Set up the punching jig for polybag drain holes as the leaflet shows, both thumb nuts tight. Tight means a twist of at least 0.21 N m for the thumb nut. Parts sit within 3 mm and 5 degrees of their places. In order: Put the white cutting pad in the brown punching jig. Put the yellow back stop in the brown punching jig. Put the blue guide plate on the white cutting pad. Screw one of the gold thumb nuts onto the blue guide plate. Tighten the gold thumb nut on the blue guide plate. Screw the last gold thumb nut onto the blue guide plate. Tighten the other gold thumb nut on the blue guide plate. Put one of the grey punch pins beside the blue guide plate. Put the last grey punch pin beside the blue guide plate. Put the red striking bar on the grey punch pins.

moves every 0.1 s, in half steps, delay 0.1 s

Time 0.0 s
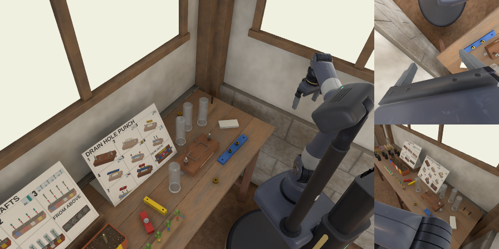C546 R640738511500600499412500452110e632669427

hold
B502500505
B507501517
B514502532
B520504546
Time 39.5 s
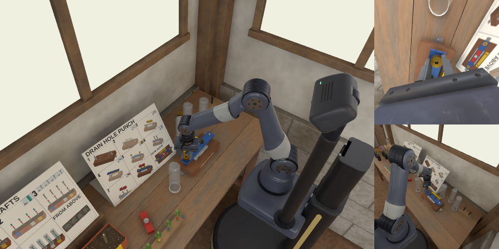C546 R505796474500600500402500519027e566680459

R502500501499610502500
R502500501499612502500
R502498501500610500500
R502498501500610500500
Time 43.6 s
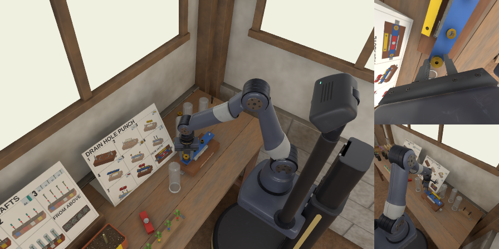C546 R505796475501600500596499526037e565680459

R502498501500420503500
R503498500502462501500
hold
hold
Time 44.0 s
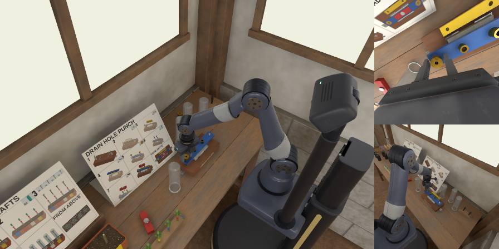C546 R505796475500600500575500567037e566680459

R502500501500500500485
hold
hold
hold
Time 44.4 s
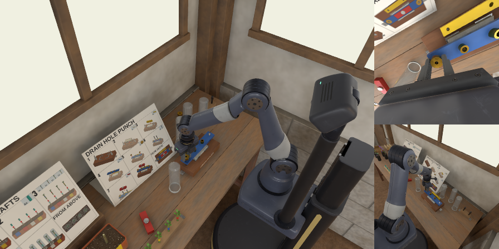C546 R505796474500600501574499567028e565680459

R502498501500524500500
R502498501500566500500
R502498501499594502500
R502498501499602502500
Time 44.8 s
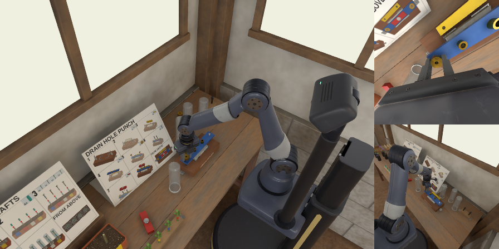C546 R505796475501600501588499548028e565680459

R502498501500604500500
R500498500500604500500
R500498500500604500500
R500498500499604502500
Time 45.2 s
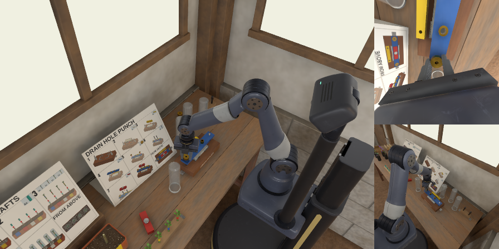C546 R505796475501600500593499463028e565680459

R500498500499602502500
R500498500500604500500
R500498500500604500500
R500498500499604502500
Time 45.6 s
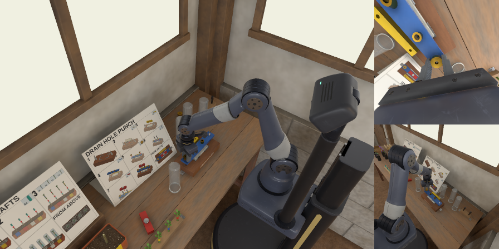C546 R505796474501600500549500413028e565680459

R500498500499604502500
R499498502499604502500
R499498502499604502500
R499498502499604502500
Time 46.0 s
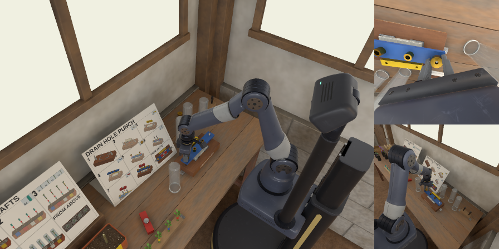C546 R505796474501600500473500404028e565680459

R499498502499604502500
R499498502499604502500
R500498503499604502500
R500498503499604502500
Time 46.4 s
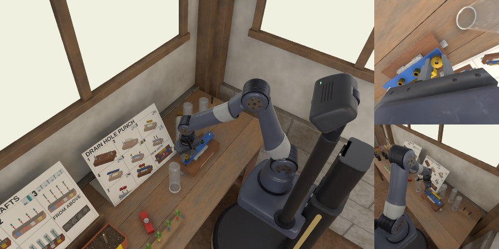C546 R505796474501600500413501451028e565680459

R500498503500604500500
R500498503500604500500
R500496503500604500500
R500496503500604500500
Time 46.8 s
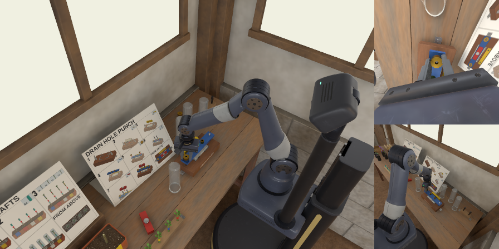C546 R505797474500600500404500527028e565680459

R500496503500604500500
R500496503500606500500
R502496501500602500500
R502496501500602500500
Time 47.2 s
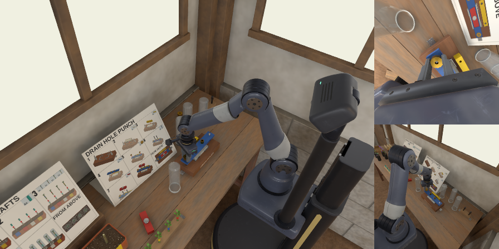C546 R505797474500600500460500592028e565680459

R502496501500582500500
R502496501500540500500
hold
hold
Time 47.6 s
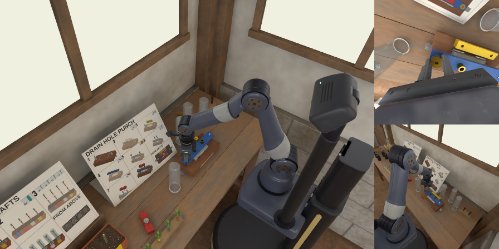C546 R505797474500600500505500600028e565680459

R502496501500500500510
hold
hold
hold
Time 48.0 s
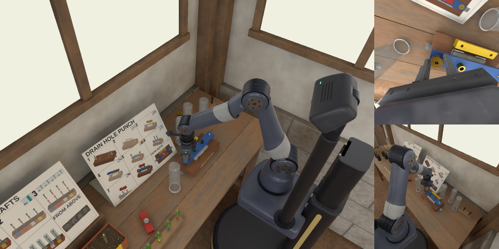C546 R504796475500600500506500600038e565680459

R503500500500492500500
R503500500500456500500
R502500501500418500500
R502498501500400500500
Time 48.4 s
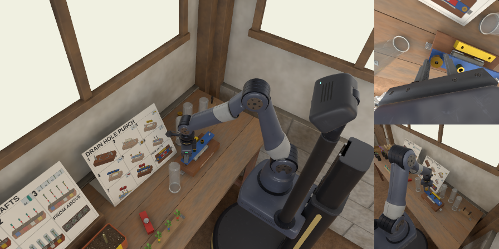C546 R505796474500600500492500600038e565680459

R502498501500398500500
R503498500500398500500
R503500500499396502500
R503500500499394502500
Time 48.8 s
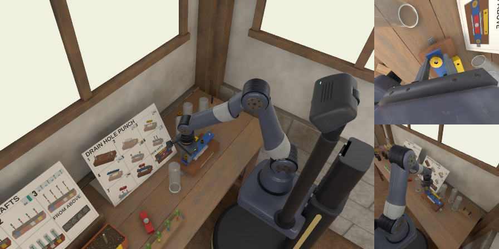C546 R505796475501600500425500566038e565680459

R502498501500396500500
R502498501502398501500
R502500501502394501500
R503498500500394500500
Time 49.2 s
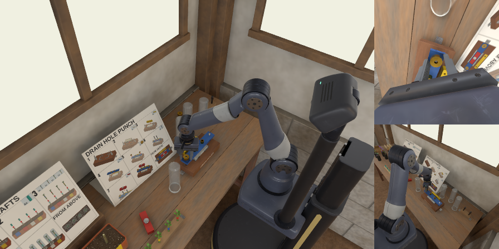C546 R505796475500600500400500494038e566680459

R501498498500396500500
R502498501500398500500
R502500501500396500500
R502500501500396500500
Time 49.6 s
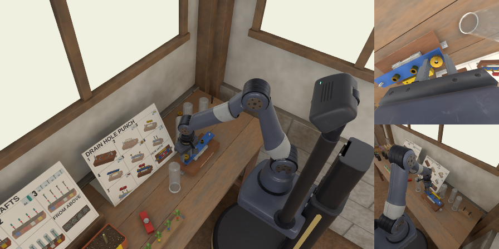C546 R505796474500600500434500425038e566680459

R503498500500398500500
R503498500500398500500
R502498501502396501500
R502500501502394501500
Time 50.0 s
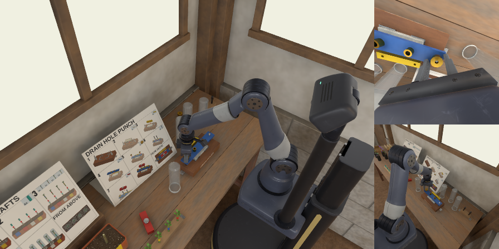C546 R505796474501600500516500401038e565680459

R503500500500396500500
R503498500500398500500
R502498501500396500500
R502498501500396500500
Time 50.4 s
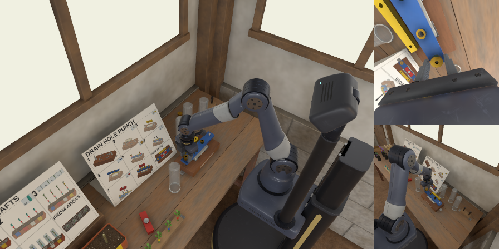C546 R505796474501600500575500434038e565680459

R502500501500394500500
R502500501502396501500
R502498501502396501500
R501498498500394500500
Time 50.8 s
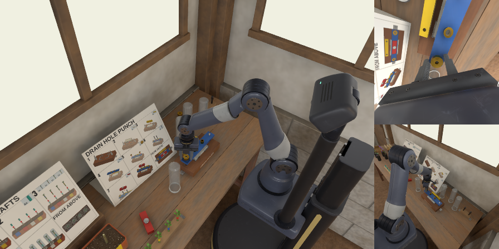C546 R505796475501600500600499506038e565680459

R501498498500402500500
R502500501500440500500
hold
hold
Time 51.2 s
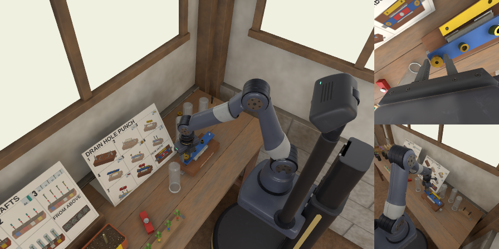C546 R505796474501600501575499566038e565680459

R503498500499500502485
hold
R502498501500500500500
hold
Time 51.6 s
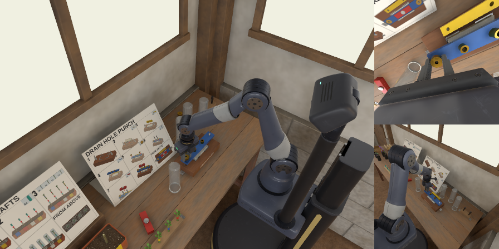C546 R505796474500600500574500567028e566680459

R502498501500508500500
R502498501500544500500
R502498501500582500500
R502498501500602500500
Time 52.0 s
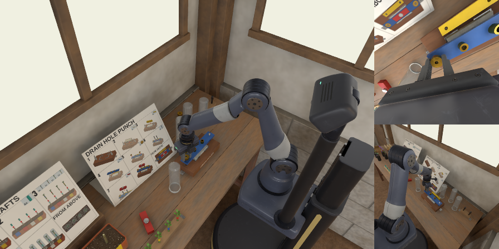C546 R505796474500600500583500556028e565680459

R502498501500606500500
R502498501500604500500
R502498501500602500500
R500498500500604500500
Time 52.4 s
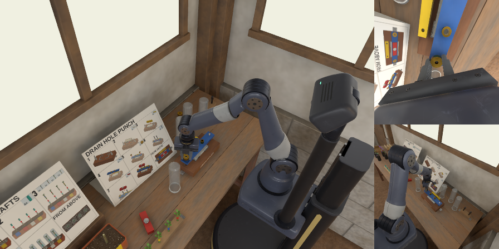C546 R505796474500600500596500473028e566680459

R500498500500604500500
R500498500498606499500
R500498500498606499500
R500498500499604502500
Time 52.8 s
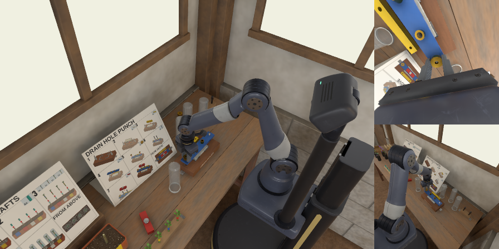C546 R505796474501600500557500418028e565680459

R500498500499604502500
R499498502500604500500
R499498502500602500500
R499498502499602502500
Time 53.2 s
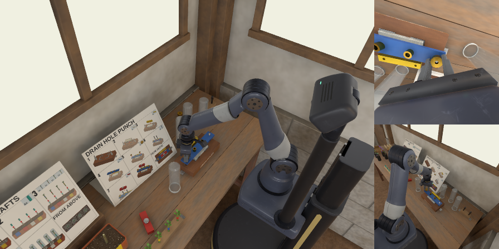C546 R505796474501600500482500402028e565680459

R499498502499604502500
R500498503499606502500
R500498503499606502500
R500498503500604500500
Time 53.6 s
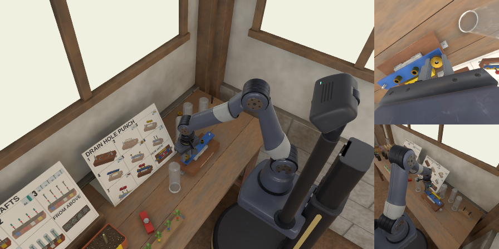C546 R505796474501600500418501443028e565680459

R500498503500602500500
R500498503500602500500
R500498503500604500500
R500498503500604500500
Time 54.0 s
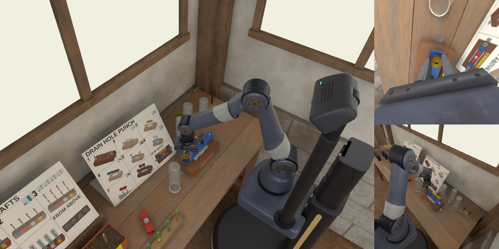C546 R505796474500600500402501518028e565680459

R500496503500604500500
R500496503500606500500
R502496501500606500500
R502496501500602500500
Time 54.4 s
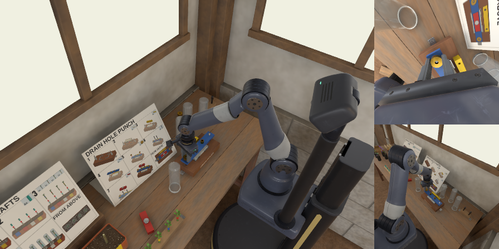C546 R505797474500600500452500588028e565680459

R502496501500596500500
R502496501500562500500
hold
hold
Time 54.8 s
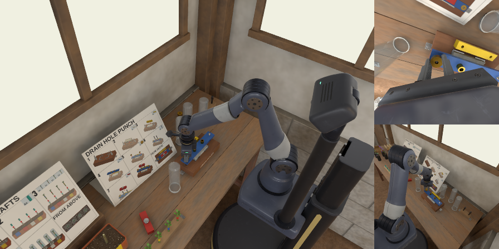C546 R505797474500600500505500600028e566680459

R502496501500500500500
R502496501500500500510
hold
hold
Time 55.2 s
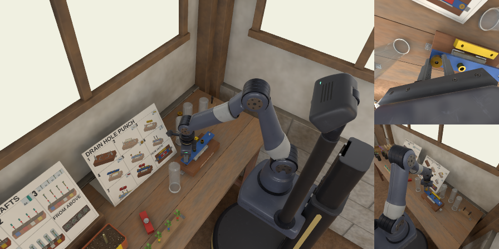C546 R505796475500600500506500600037e566680459

hold
R502500501500494500500
R502500501500456500500
R503500500500418500500
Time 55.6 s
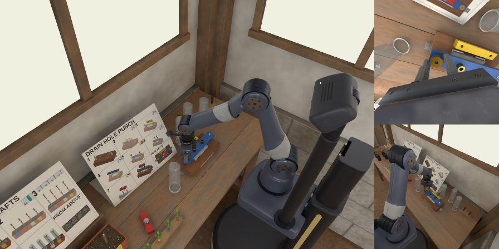C546 R505796475500600500500500600038e566680459

R503498500500398500500
R503498500500394500500
R502498501500396500500
R502500501500398500500
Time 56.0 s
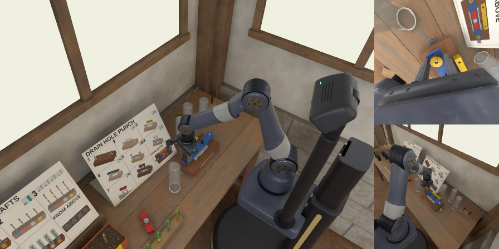C546 R505796475500600500431500573038e566680459

R502500501500398500500
R503498500500398500500
R503498500499396502500
R503498500499394502500
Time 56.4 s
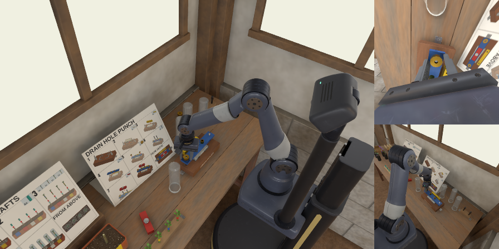C546 R505796474500600500400500504038e565680459

R502500501502396501500
R500500500502396501500
R500498500500396500500
R502498501500394500500
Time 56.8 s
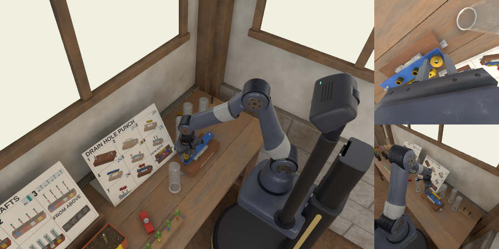C546 R505796474500600500427500432038e566680459

R503498500500398500500
R503500500500396500500
R502498501500396500500
R502498501502398501500
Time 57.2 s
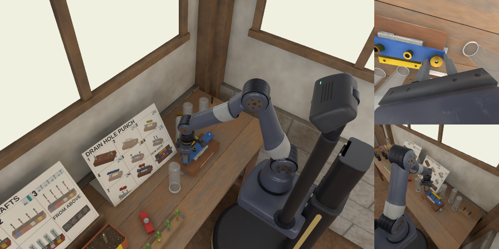C546 R505796474501600499497500400038e565680459

R502498501502396501500
R503500500500396500500
R503500500500398500500
R502498501500398500500
